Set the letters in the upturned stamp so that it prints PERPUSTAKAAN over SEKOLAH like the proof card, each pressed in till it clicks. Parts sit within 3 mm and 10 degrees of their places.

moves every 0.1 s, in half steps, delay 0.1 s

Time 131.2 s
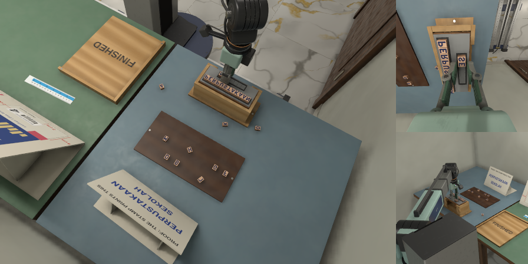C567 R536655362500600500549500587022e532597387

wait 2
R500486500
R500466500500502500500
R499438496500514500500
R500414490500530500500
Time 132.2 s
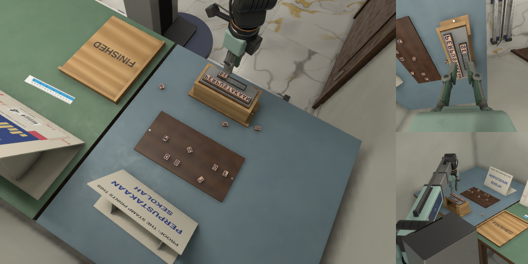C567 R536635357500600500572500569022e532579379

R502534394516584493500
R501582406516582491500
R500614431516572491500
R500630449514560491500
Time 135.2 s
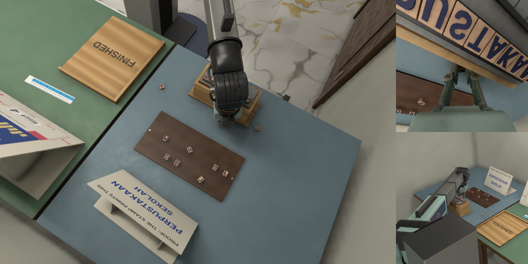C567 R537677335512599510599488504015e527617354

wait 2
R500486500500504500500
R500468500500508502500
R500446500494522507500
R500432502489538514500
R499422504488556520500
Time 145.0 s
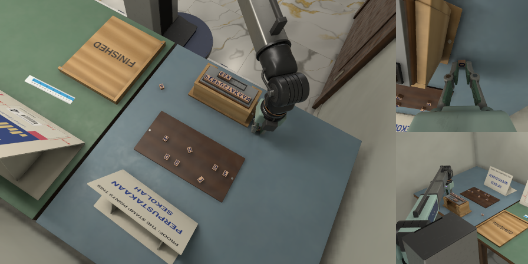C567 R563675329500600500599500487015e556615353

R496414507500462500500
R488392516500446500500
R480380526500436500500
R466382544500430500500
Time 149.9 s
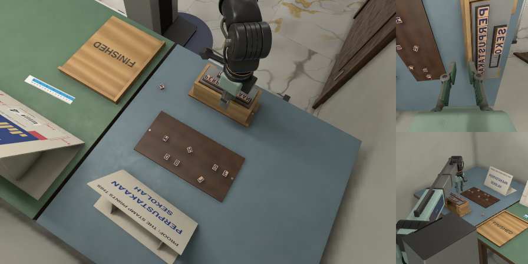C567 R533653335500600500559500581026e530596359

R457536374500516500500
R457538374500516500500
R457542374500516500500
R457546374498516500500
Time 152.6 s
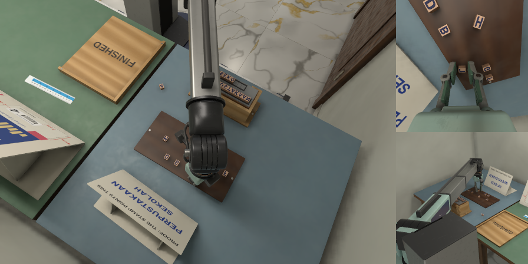C567 R517675290500600500578500562016e516616315

hold
hold
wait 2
R500484502500504500500
R503470507500508500500
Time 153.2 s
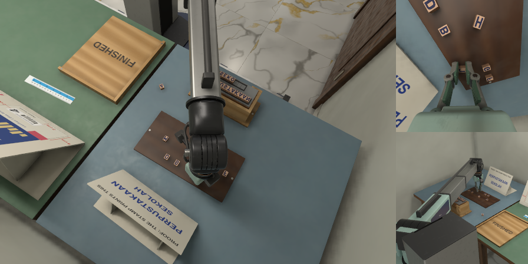C567 R517675291500600500578500562015e516616315

R509456524500522500500
R519454545500538500500
R526454563500560500500
R528458571500576500500
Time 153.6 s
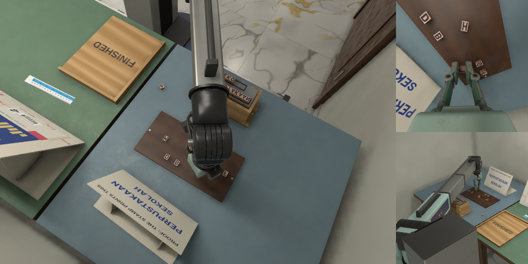C567 R520668296500600500589500546015e518609321

R529462576500586500500
R531466576500590500500
R533466576500592500500
R533468576500594500500
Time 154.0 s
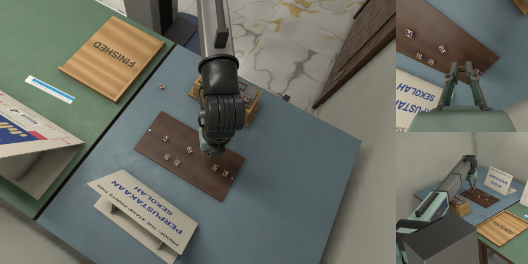C567 R525662309500600500600500497015e523603334

R531468578500594500500
R531470578502592500500
R532472580502592498500
R533474578500592498500
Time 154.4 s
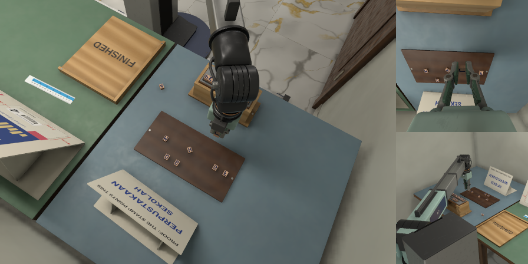C567 R530656322500600500584500446015e528599347

R531474578500594500500
R530474580500594500500
R532476580500592500500
R532478580500592500500
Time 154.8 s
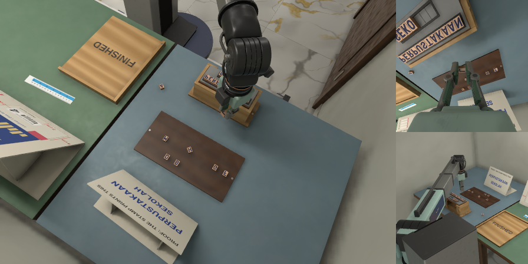C567 R536652335500600500545500411015e532595360

R532480580500592500500
R532482580500594500500
R532488580500594498500
R531494576500590498500
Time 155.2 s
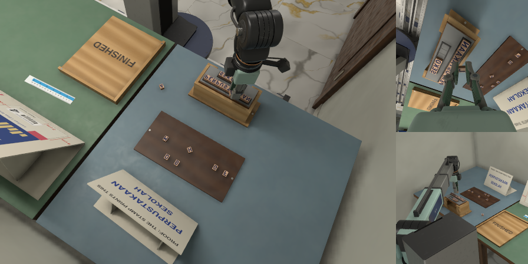C567 R541649349500600500493500400015e537592374

R524506560500578498500
R516514540502562500500
R508516520502542500500
R503514507502526500500
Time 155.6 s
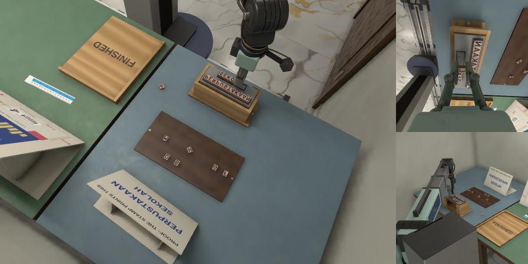C567 R545650357500600500455500411015e539593381

R502508502500512500500
hold
hold
hold
hold
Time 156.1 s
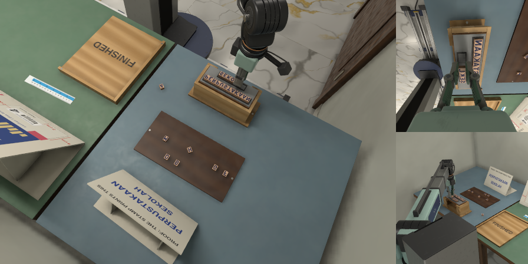C567 R545651357500600500450500413015e539594382

R500506498
R502512498500502500500
R500518498
R500520500
R498522502
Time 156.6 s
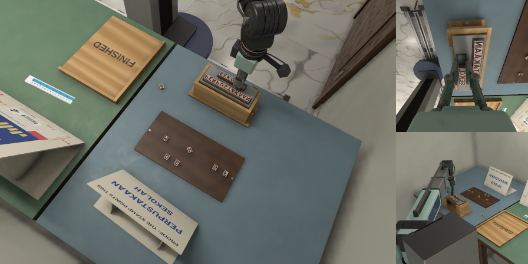C567 R545654357500600500450500414015e539596381

R498522502
R500518500
hold
R500508500
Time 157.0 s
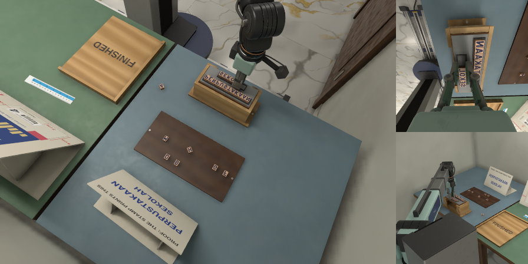C567 R545655357500600500450500414015e539598382

R500498500
R500496500
hold
hold
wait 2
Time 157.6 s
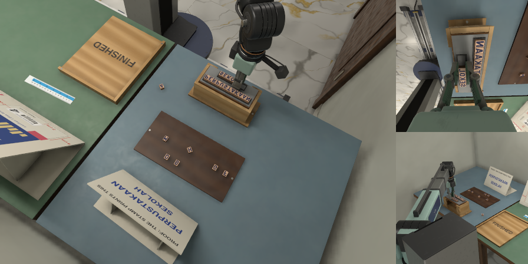C567 R545655357500600500450500414015e539597382

R500500500500500500510
R500502500500500500507
hold
hold
hold
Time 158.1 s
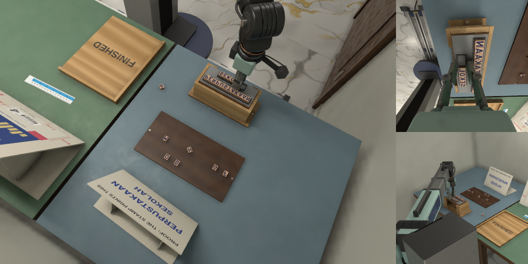C567 R545655357500600500450500414022e539597382

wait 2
R498486500
R490474500500498500504
R462468504500486500500
R428474511500474500500
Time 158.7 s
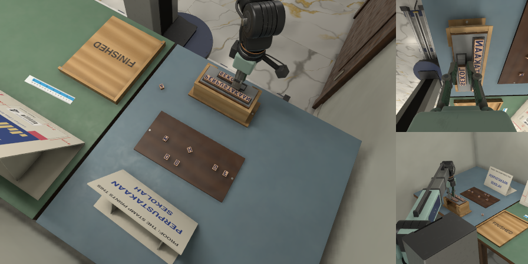C567 R544652357500600500450500413022e537595382

R394484517500462500500
R373494520500456500500
R361504520500454500500
R357512521500452500500
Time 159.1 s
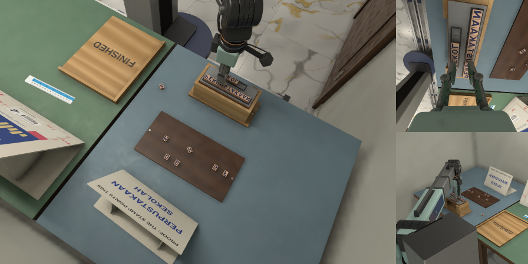C567 R526650360500600500470500405026e521593385

R359524519500452502500
R363538520500452502500
R371558520500452502500
R384572517500452500500
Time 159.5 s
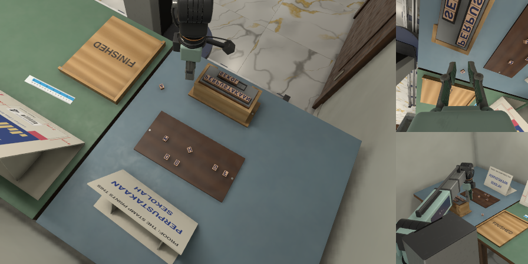C567 R503654364500600500497500400026e501598389

R414580512500452500500
R443578508500452502500
R470566506500452502500
R485550501500454502500
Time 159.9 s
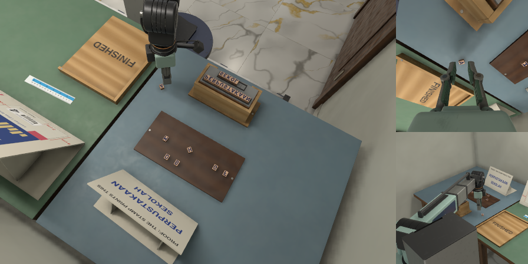C567 R489667366500600500525500403026e491609391

R494532501500464500500
R498518500500478500500
R500510500
hold
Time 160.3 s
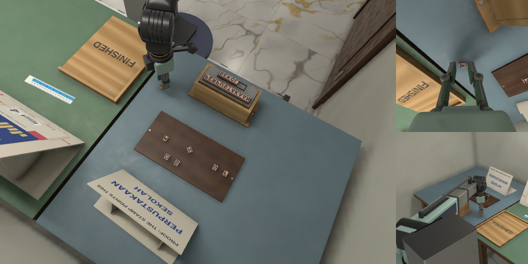C567 R488673366500600500543500410026e490613391

hold
hold
hold
R500512500500498500500
R500522500500496500500
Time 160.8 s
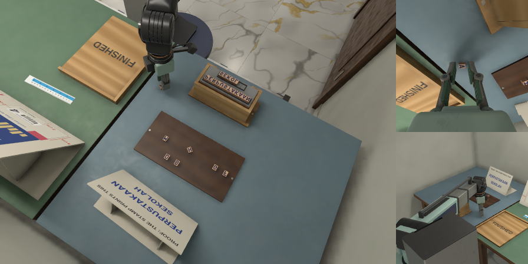C567 R488673366500600500544500410026e490613390

R500524500
R500516500
hold
hold
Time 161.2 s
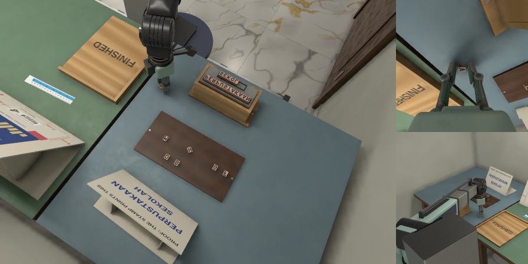C567 R488677366500600500545500411026e490616390

R500502500
R500502500500500500474
hold
hold
hold
